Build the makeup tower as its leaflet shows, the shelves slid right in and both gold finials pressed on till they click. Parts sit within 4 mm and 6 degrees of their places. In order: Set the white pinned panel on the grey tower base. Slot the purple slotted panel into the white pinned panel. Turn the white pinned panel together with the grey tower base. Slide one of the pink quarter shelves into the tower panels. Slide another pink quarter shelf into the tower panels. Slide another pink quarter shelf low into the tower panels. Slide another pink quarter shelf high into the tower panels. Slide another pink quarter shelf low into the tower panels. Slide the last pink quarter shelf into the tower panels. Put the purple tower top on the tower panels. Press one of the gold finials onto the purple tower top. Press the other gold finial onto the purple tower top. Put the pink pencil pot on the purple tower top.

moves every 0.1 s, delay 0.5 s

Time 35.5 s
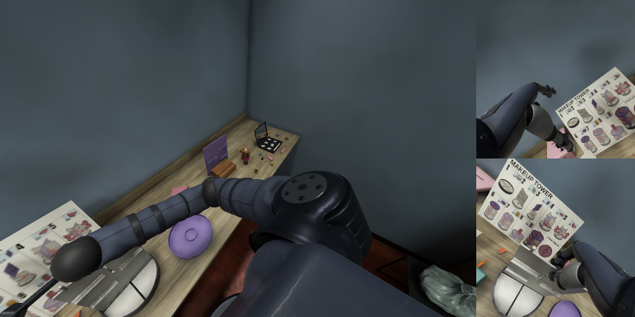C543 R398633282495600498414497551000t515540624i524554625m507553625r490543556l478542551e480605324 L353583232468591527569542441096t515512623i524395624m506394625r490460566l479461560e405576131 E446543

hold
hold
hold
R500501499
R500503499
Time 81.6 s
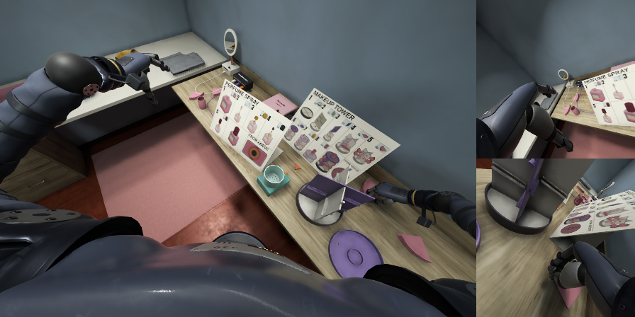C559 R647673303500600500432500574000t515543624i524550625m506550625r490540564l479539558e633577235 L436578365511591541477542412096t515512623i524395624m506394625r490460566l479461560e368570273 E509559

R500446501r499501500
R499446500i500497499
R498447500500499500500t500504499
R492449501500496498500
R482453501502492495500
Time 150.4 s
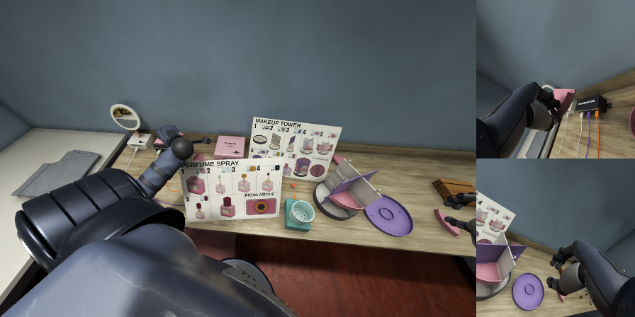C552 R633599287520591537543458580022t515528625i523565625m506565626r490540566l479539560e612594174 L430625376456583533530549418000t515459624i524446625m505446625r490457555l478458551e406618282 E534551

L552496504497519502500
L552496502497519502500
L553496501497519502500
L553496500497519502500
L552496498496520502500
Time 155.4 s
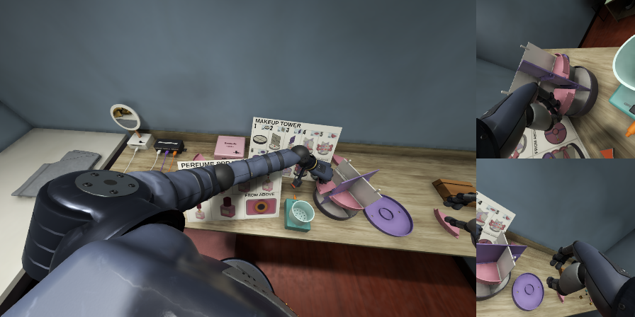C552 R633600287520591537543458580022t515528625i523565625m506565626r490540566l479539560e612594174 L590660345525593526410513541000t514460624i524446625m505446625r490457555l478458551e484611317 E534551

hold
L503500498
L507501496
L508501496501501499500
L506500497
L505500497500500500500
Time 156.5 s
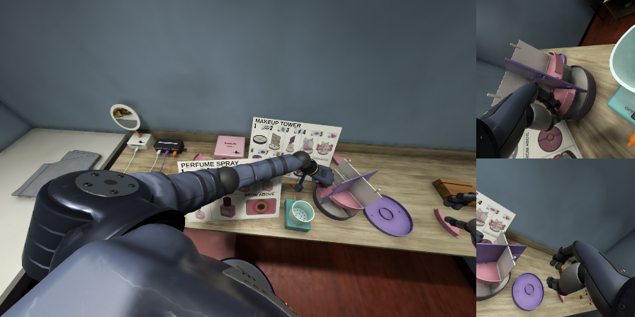C552 R633600287520591537543458580022t515528625i523565625m506565626r490540566l479539560e612594174 L594664343526593527410513542000t514460624i524446625m505446625r490457555l478458551e488610315 E534551

hold
Lt500492497i499505498m500505497
Lt500501500i500501500m500501500
Lt500501500i500498500m500498500
Lt500502500i500497500m500497500
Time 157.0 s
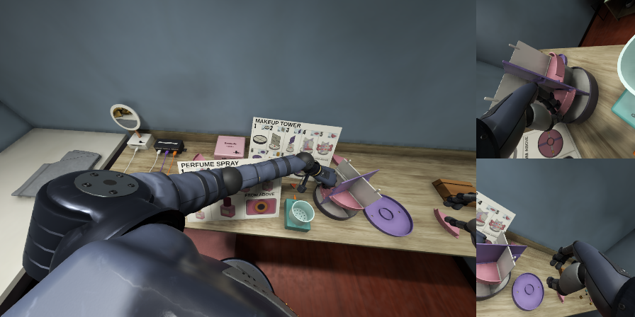C552 R633600287520591537543458580022t515528625i523565625m506565626r490540566l479539560e612594174 L596664342526593527410513542000t514460624i524447625m505447625r490457555l478458551e490610315 E534551

Lt500503500i500496500m500496500
Lt500508500i500492500m500492500r500501502l500501501
Lt501510500i500491500m500491500r500502506l501502505
Li500492500m501492500r500501504l500501504
Lt501504500r500503504l501502504
Lr500501505l501501504
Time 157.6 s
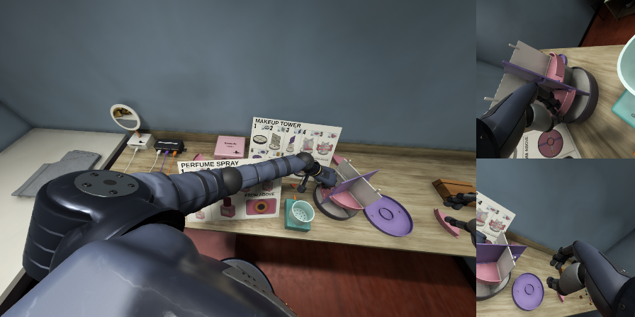C552 R633600287520591537543458580022t515528625i523565625m506565626r490540566l479539560e612594174 L596664342526593527410513542005t514463624i524444625m505443625r490457555l478458551e490610315 E534551

Ll501501504
hold
Lr500500502
Ll500500501
hold
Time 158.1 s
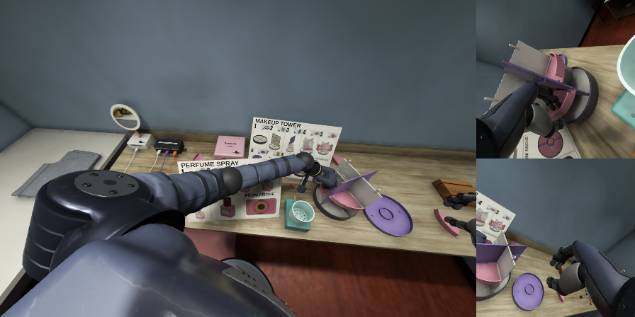C552 R633600287520591537543458580022t515528625i523565625m506565626r490540566l479539560e612594174 L596664342526593527410513542024t515473624i524434625m506434625r490460561l478461555e490610315 E534551

hold
L500494500
L500485500
L498477501
L494472503
L493464503
L494455503
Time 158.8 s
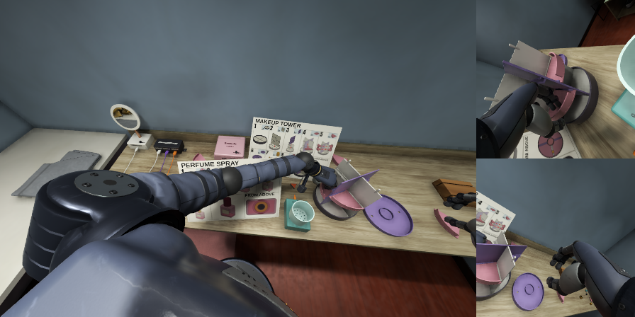C552 R633600287520591537543458580022t515528625i523565625m506565626r490540566l479539560e612594174 L596663342526593527410513542024t515473624i524434625m506433625r490460566l479461560e489610315 E534551

L495449502
L496447502
L497446502
L498446502
L491452503
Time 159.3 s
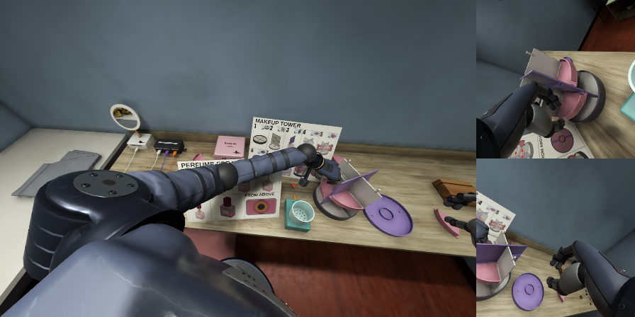C552 R633600287520591537543458580022t515528625i523565625m506565626r490540566l479539560e612594174 L594648343526593527410513542024t515473624i524434625m506433625r490460566l479461560e485607320 E534551

L478463507500499501500
L464478512500497501500
L454491515501497500500
L448499517501497500500
L448501517501496501500
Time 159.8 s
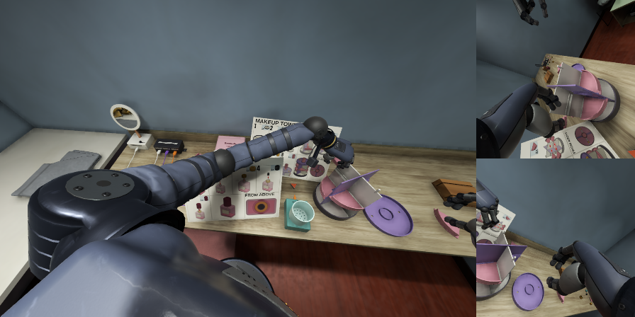C552 R633600287520591537543458580022t515528625i523565625m506565626r490540566l479539560e612594174 L591617344526593527410513542024t515473624i524434625m506433625r490460566l479461560e484599328 E534551

L449501516500496501500
L449501517500497501500
L449500517501497501500
L449500517501497502500
L449501516501497502500
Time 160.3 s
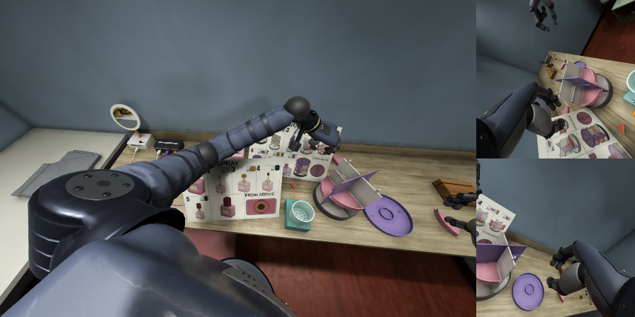C552 R633600287520591537543458580022t515528625i523565625m506565626r490540566l479539560e612594174 L569611351524592530408512537024t515473624i524434625m506433625r490460566l479461560e464601333 E534551

L449501516501496501500
L449500517500496501500
L448500517500497502500
L449500516501497502500
L449500516501496501500
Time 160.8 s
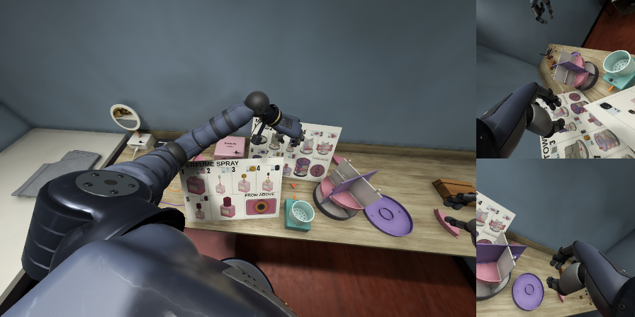C552 R633600287520591537543458580022t515528625i523565625m506565626r490540566l479539560e612594174 L541611361521592533406510531024t515473624i524434625m506433625r490460566l479461560e438600332 E534551

L449500516501496501500
L449500516501497502500
L448501516500497502500
L448501515499496502500
L448500515499496502500e471475482
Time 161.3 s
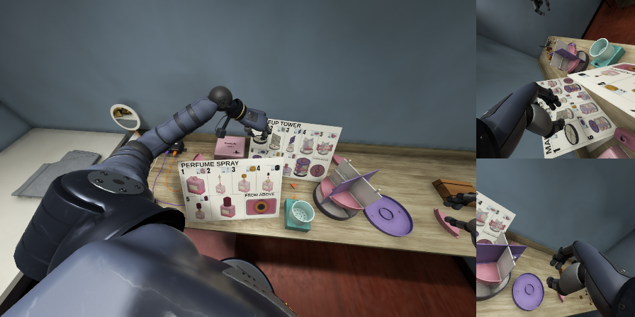C552 R633600287520591537543458580022t515528625i523565625m506565626r490540566l479539560e612594174 L512611370517592536403508525024t515473624i524434625m506433625r490460566l479461560e413592326 E534551

L449500515500497502500e476479482
L449500515499497502500e483490483
L449500514498496502500
L448501514498496502500
L447501514498496503500
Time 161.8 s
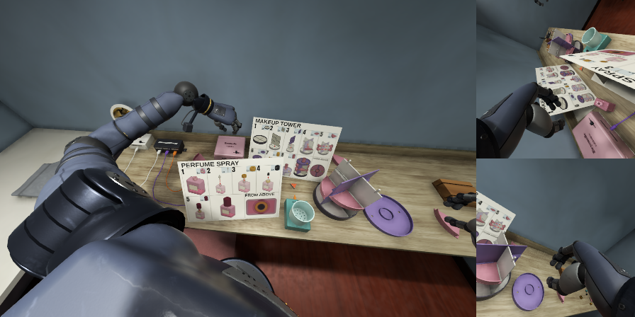C552 R633600287520591537543458580022t515528625i523565625m506565626r490540566l479539560e612594174 L483611378512592537402505518024t515473624i524434625m506433625r490460566l479461560e394578317 E534551

L448504514498496503500
L450511513498497502500
L457523511499497502500e499506494
L468538509499497502500
L481549505
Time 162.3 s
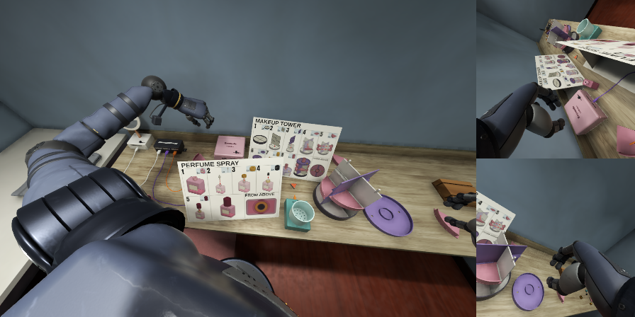C552 R633600287520591537543458580022t515528625i523565625m506565626r490540566l479539560e612594174 L455611386507593536401503512024t515473624i524434625m506433625r490460566l479461560e388578308 E534551

L492553502
L498554500
L500554500
L500554500
L500553500e515521502
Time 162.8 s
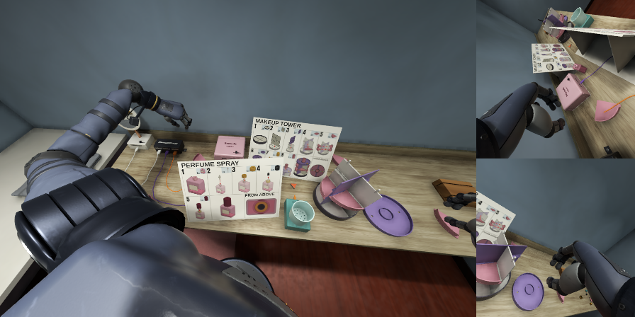C552 R633600287520591537543458580022t515528625i523565625m506565626r490540566l479539560e612594174 L432623392503594534400501507024t515473624i524434625m506433625r490460566l479461560e388584305 E534551

L501550500
L501546500
L501538499
L500528499
L500517500
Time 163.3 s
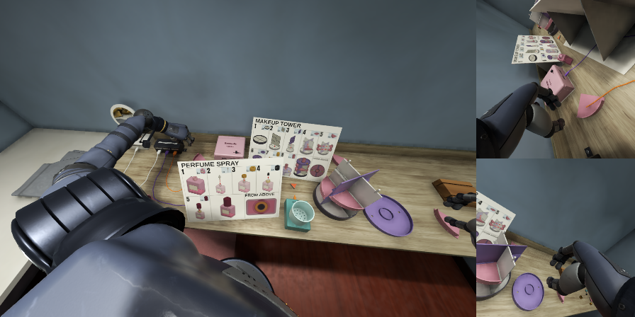C552 R633600287520591537543458580022t515528625i523565625m506565626r490540566l479539560e612594174 L431653393502594534400500507024t515473624i524434625m506433625r490460566l479461560e396596305 E534551

L500507500
hold
hold
hold
hold
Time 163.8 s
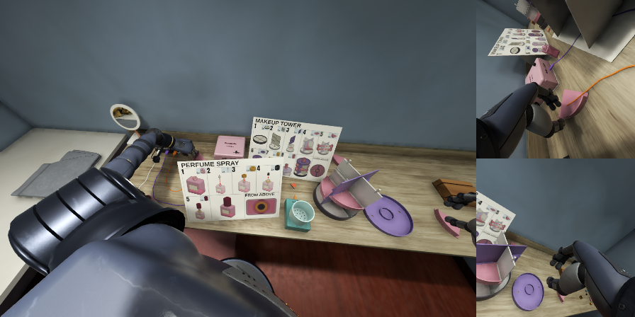C552 R633599287520591537543458580022t515528625i523565625m506565626r490540566l479539560e612594174 L431674392502594534400500507024t515473624i524434625m506433625r490460566l479461560e404604307 E534551

L500508500
L500515500
L500517500
L500516500
L501514499
L500511499
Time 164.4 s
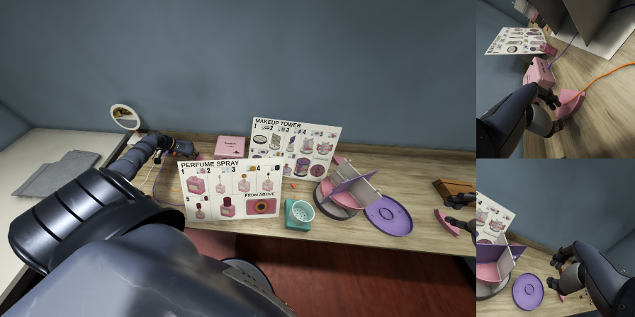C552 R633599287520591537543458580022t515528625i523565625m506565626r490540566l479539560e612594174 L431676392502594534400500506024t515473624i524434625m506433625r490460566l479461560e405604307 E534551

L500506500
hold
hold
Lt500496500i500503500m500504500
Li500504500m500505500
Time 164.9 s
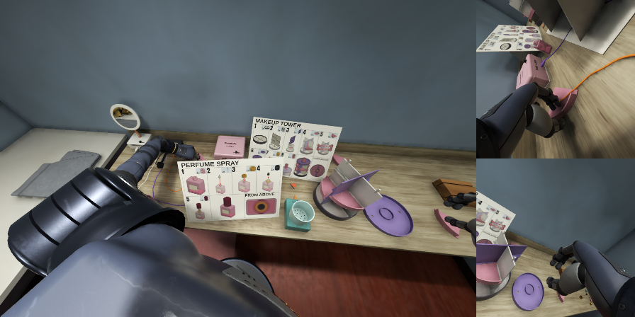C552 R633599287520591537543458580022t515528625i523565625m506565626r490540566l479539560e612594174 L431684392502594534400500507024t515473624i524434625m506433625r490460566l479461560e410607309 E534551

Lt500496500i500504500m500505500
Lt500496500i500504500m500505500
Lt500496500i500504500m500505500
Lt500496500i500504500m500505500
Lt500496500i500505500m500505500
Lt500496500i500505500m500505500
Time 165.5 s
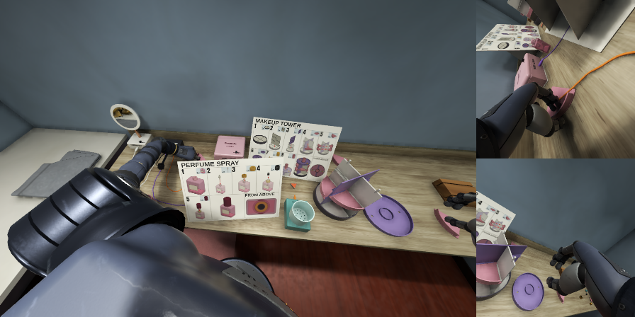C552 R633599287520591537543458580022t515528625i523565625m506565626r490540566l479539560e612594174 L431685392502594534400500507018t515470624i524437625m506437625r490460566l479461560e410607310 E534551

Lt500496500i500505500m500506500
Lt500496500i500505500
Lt500499500i500501500m500501499
Lt500492497i499503498m499503497r500500499l500500499
Lt501485494i498505497m499506496r500500497l501500497
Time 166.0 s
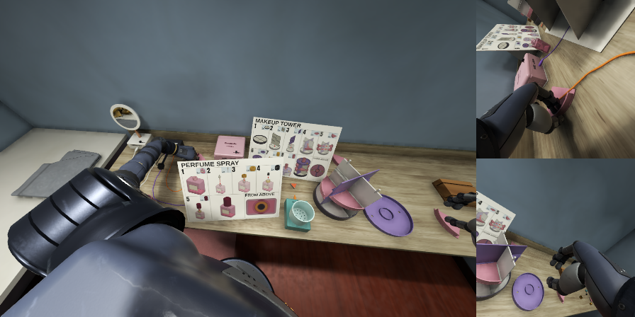C552 R633599287520591537543458580022t515528625i523565625m506565626r490540566l479539560e612594174 L431685392502594534400500507005t515464624i524443625m506444626r490460566l479461560e410607310 E534551

Lt502481492i498508496m499509495
L500498500499500499500t502483493r500500497l501499497
L499488500499500496500r500500497l501499497
L498477501500500493500
L499471500500500493500r500500497l500500498
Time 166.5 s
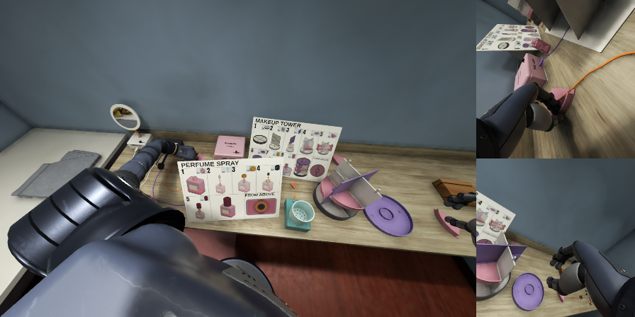C552 R633599287520591537543458580022t515528625i523565625m506565626r490540566l479539560e612594174 L431685392502594534400500507000t515462624i524446625m506447625r490460565l478461559e410607310 E534551

L499468500500500495500r500500497l500500498
L499461500
L500454500e477481493
L501449500r500499498l500499499e476477495
L501448500
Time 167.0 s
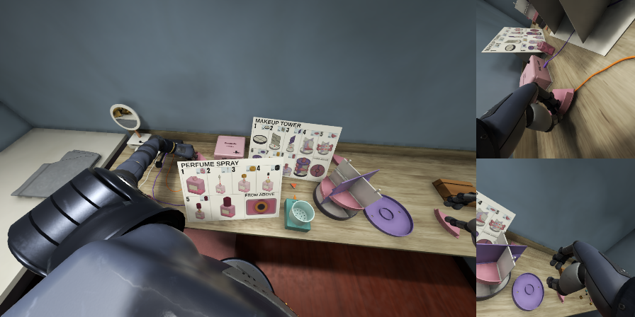C552 R633599287520591537543458580022t515528625i523565625m506565626r490540566l479539560e612594174 L431678392509594534400507506000t515460624i524446625m506448625r490460561l479460555e407606308 E534551

L505449498
L511451497500501499500r499499499l500499499
L524460494501502499500
L537471491501502499500
L545484489502502499500r500498499e499497501
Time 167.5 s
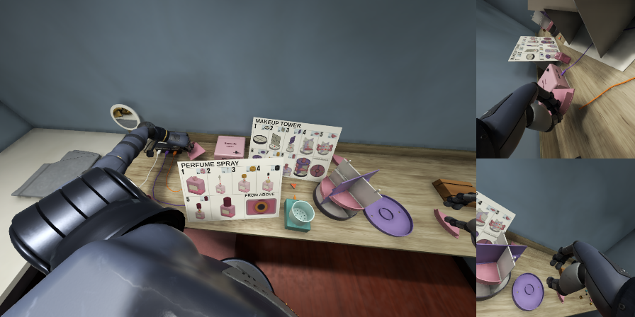C552 R633600287520591537543458580022t515528625i523565625m506565626r490540566l479539560e612594174 L431651393511593534401510506000t515460624i524446625m506448625r490459557l479460552e395596305 E534551

L549493488502503499500
L550499487502503499500
L550500487502503499500
L550500487502503499500
L550500487502503499500
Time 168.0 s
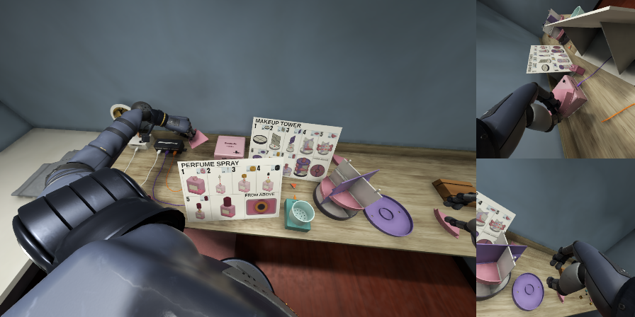C552 R633599287520591537543458580022t515528625i523565625m506565626r490540566l479539560e612594174 L444633389513593535401510509000t515460624i524446625m506448625r490459556l478459551e391590304 E534551

L550500486501503499500
L550500486501504499500
L550500486501504499500
L550499486500503499500
L550499485499503499500
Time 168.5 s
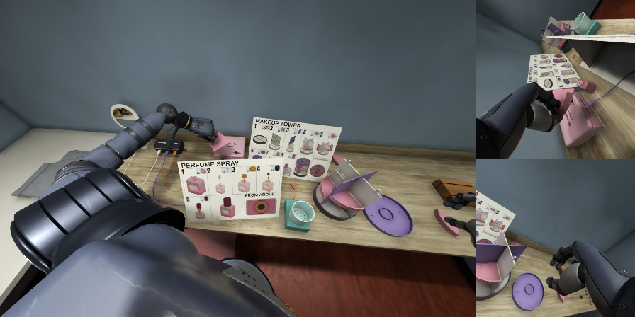C552 R633600287520591537543458580022t515528625i523565625m506565626r490540566l479539560e612594174 L472632382515592537402510515000t515460624i524446625m506448625r490457556l478459551e396593308 E534551

L550500485499503500500
L550500485499503500500
L549499484499503500500
L549499484499503500500
L549499485499503499500
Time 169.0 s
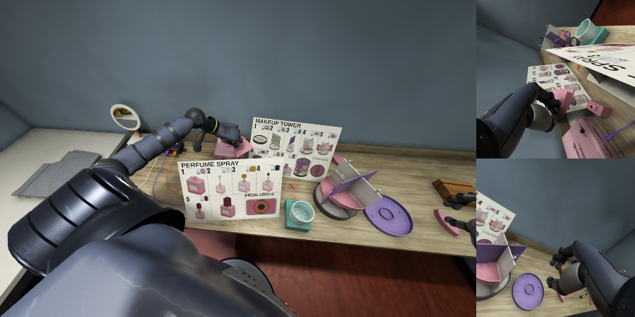C552 R633600287520591537543458580022t515528625i523565625m506565626r490540566l479539560e612594174 L499632375518591537403511521000t515460624i524446625m506448625r490457556l478459551e410601316 E534551

L549499485499503499500
L550500485499503500500
L550500485499503501500
L549499484499503500500
L549499484499503500500
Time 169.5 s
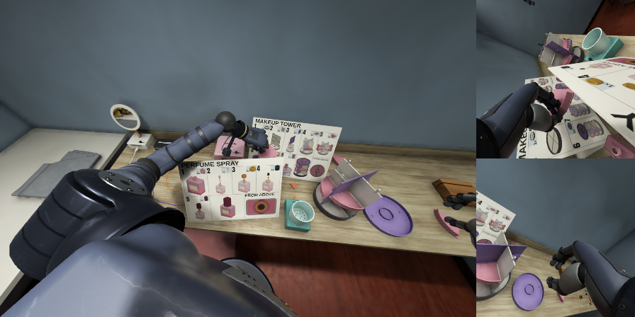C552 R633600287520591537543458580022t515528625i523565625m506565626r490540566l479539560e612594174 L527632366520592534404511526000t515460624i524446625m506448625r490457556l478459551e431609322 E534551

L549499485499503500500
L549499485500503500500t501485494i498509497
L548501485500503500500
L542507486500503500500
L535515488500502500500
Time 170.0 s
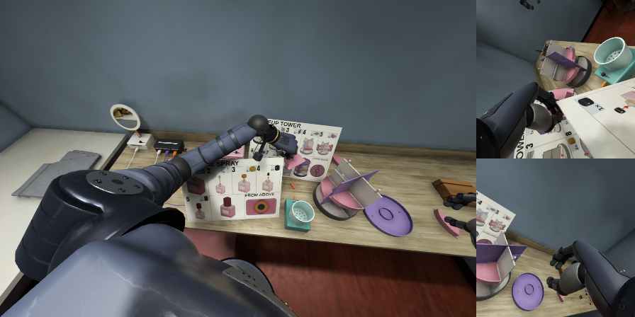C552 R633600287520591537543458580022t515528625i523565625m506565626r490540566l479539560e612594174 L554632358521593530406511531000t515460624i524446625m506448625r490457556l478459551e455611325 E534551

L525520490
L518521491
L514518493
L511513494
L507507496
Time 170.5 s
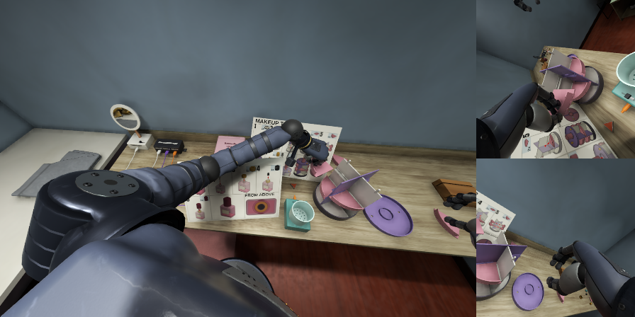C552 R633600287520591537543458580022t515528625i523565625m506565626r490540566l479539560e612594174 L580634350522593528408510537000t515461624i524447625m506448625r490457556l478459551e477608323 E534551

hold
hold
hold
hold
hold
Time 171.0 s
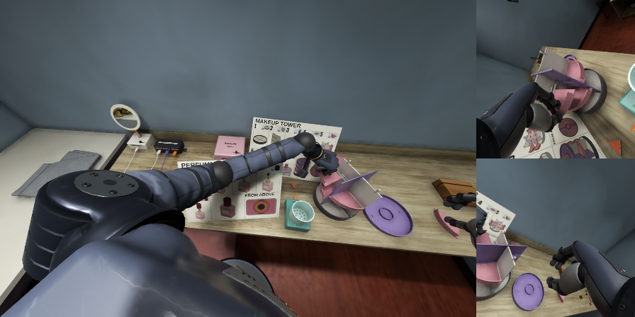C552 R633600287520591537543458580022t515528625i523565625m506565626r490540566l479539560e612594174 L589644346522593528408510537000t515461624i524447625m506448625r490457556l478459551e483609319 E534551

L503500498500503499500
L506501496499505499500
L508501495499506499500
L507500495500505499500
L506500496500503500500
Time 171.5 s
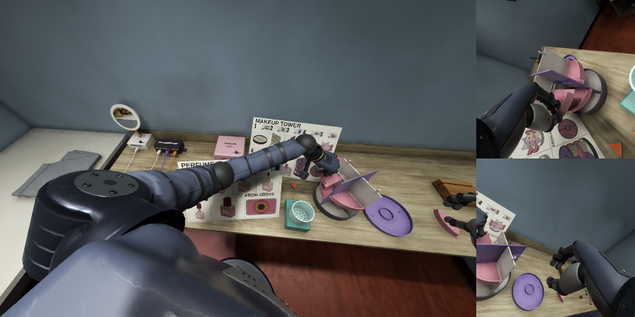C552 R633600287520591537543458580022t515528625i523565625m506565626r490540566l479539560e612594174 L589644346522593528408511537000t515461624i524447625m506448625r490457556l478459551e483609319 E534551

L506500497
L505500497
L505500497
L505500498
L505500498
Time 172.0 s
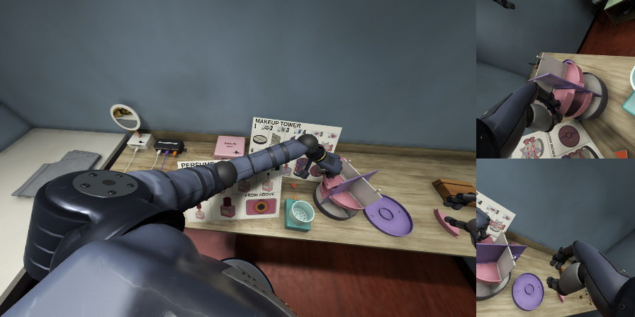C552 R633600287520591537543458580022t515528625i523565625m506565626r490540566l479539560e612594174 L593644344526593526411512544000t515461624i524447625m506448625r490457556l478459551e486608319 E534551

hold
L501499499t501484494m500508497
hold
hold
hold
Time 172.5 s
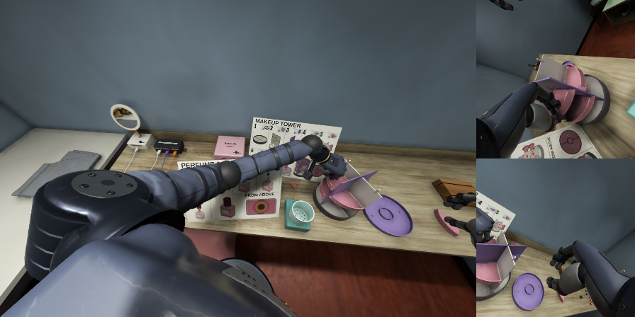C552 R633600287520591537543458580022t515528625i523565625m506565626r490540566l479539560e612594174 L596645342525593525411512545000t515461624i524447625m506448625r490457556l478459551e489607318 E534551

Lt501488495i498506497m499505497
Lt500496499i499502499m499502499
Lt500501500i500499500m500499500
Lt500502500i501498500m500498500
Lt500503500i500497500m501497500
Lt500504500i500496500m500496500
Lt500510500i500490500m500488500r500502504l500500503
Lt500507500r500501504l500501503
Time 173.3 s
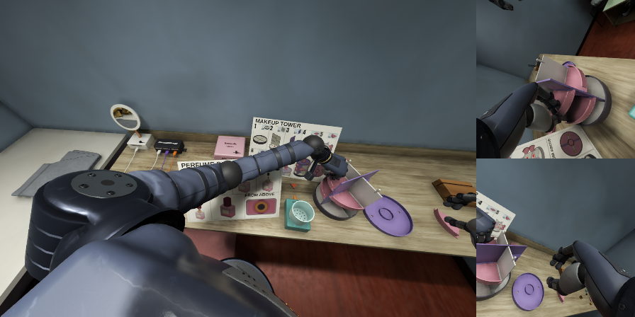C552 R633600287520591537543458580022t515528625i523565625m506565626r490540566l479539560e612594174 L596644342525593525411512545000t515462624i523446625m507447626r490457556l478459551e489607318 E534551

L500500500t500504500m499493500r500502507l501502506
Ll500501503
Lr500500504l500500503
Lr500500502l500500502
Lr500500502
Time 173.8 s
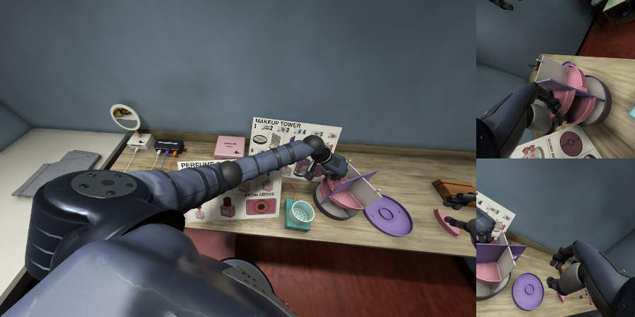C552 R633600287520591537543458580022t515528625i523565625m506565626r490540566l479539560e612594174 L596644342525593525411512545015t515469624i524439625m507439625r490458558l478459552e489607318 E534551

hold
Lr500500502l500500501
hold
L500499500
L499492500l501501501
L498483501
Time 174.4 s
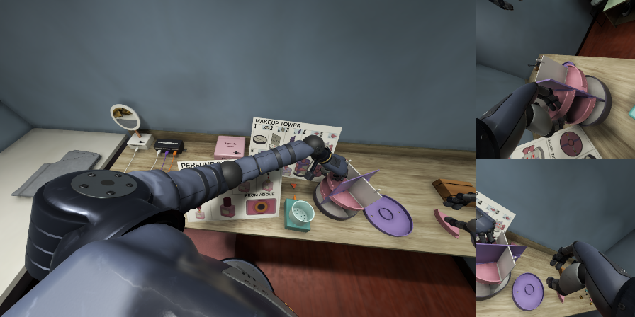C552 R633600287520591537543458580022t515528625i523565625m506565626r490540566l479539560e612594174 L596644342525593525411512545022t515472624i524435625m506435625r490459566l478460559e490607318 E534551

L494478503
L489475505
L482471508
L476468511
L469468512498497498500
L463470511496493497500
L459477507495489495500
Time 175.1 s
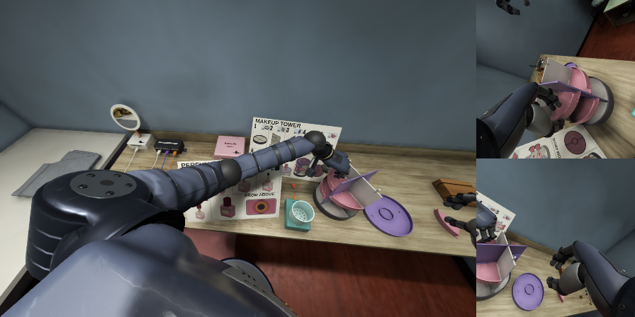C552 R633600287520591537543458580022t515528625i523565625m506565626r490540566l479539560e612594174 L595637343525593525411512545022t515471624i524435625m506435625r490459566l479461560e487605321 E534551

L457482505494485493500e453511503
L455484504493483492500e450511500
L455484505493483492500
L454485504493483493500
L454485505492483493500
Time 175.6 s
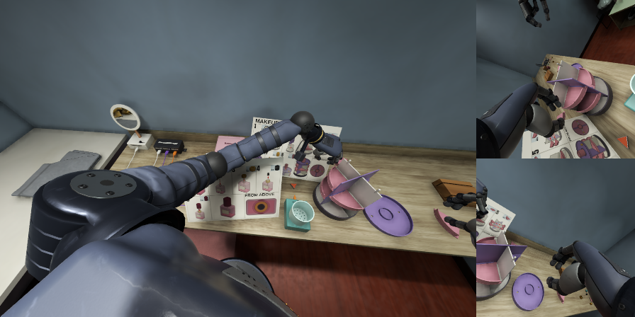C552 R633600287520591537543458580022t515528625i523565625m506565626r490540566l479539560e612594174 L579620348527593524409517538022t515471624i524435625m506435625r490459566l479461560e472607326 E534551

L454485506492483494500
L453486507492483495500
L453486507492484496500
L455486507492485496500
L461488507493487496500e473501485
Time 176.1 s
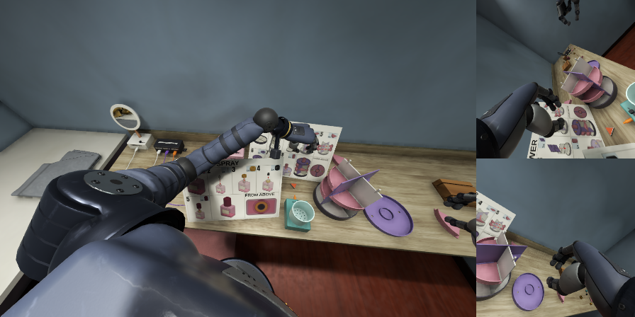C552 R633599287520591537543458580022t515528625i523565625m506565626r490540566l479539560e612594174 L554611350534591522406534504022t515471624i524435625m506435625r490459566l479461560e446612323 E534551

L468491506494489496500e479501486
L477494504496492497500
L486496502498495499500
L493498502499497500500
hold
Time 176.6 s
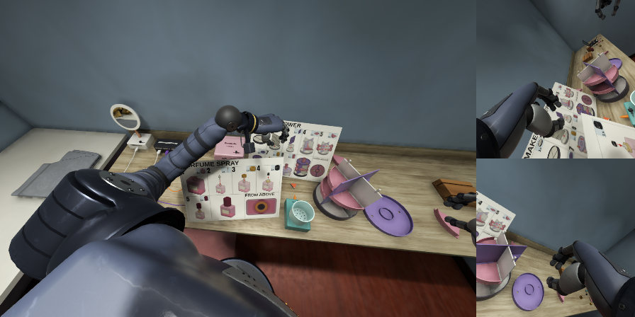C552 R633599287520591537543458580022t515528625i523565625m506565626r490540566l479539560e612594174 L529603354537591520414541471022t515471624i524435625m506435625r490459566l479461560e427613315 E534551

hold
hold
hold
B500500502
B500500507
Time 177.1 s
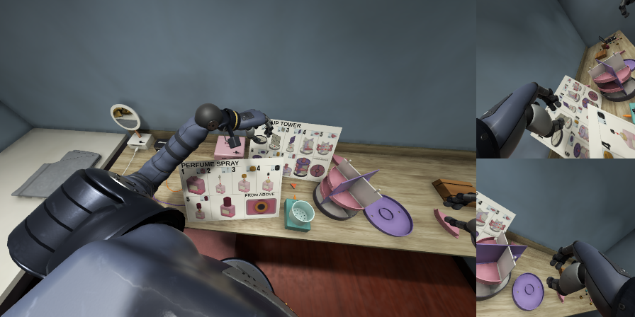C552 R633600287520591537543458580022t515528625i523565625m506565626r490540566l479539560e612594174 L520600355538590519419543460022t515471624i524435625m506435625r490459566l479461560e422613312 E534551

B500500513
B500500519
B500500524
R499500501 L499500500 B500500530
B500500534
L499500500 B500500539
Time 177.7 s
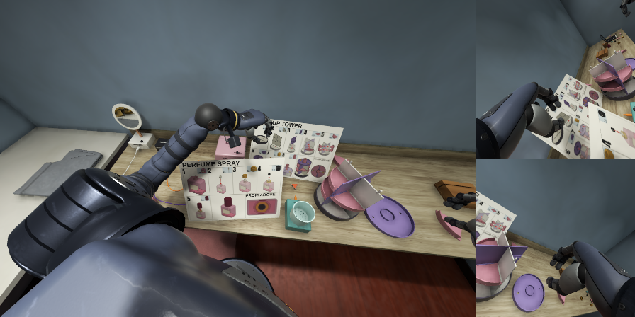C552 R633600287520591537543458580022t515528625i523565625m506565626r490540566l479539560e611594173 L520600356538590519419543460022t515471624i524435625m506435625r490459566l479461560e422613313 E534551

B500500543
B500500548
B500500552
R499500501 L499500500 B500500557
B500500561
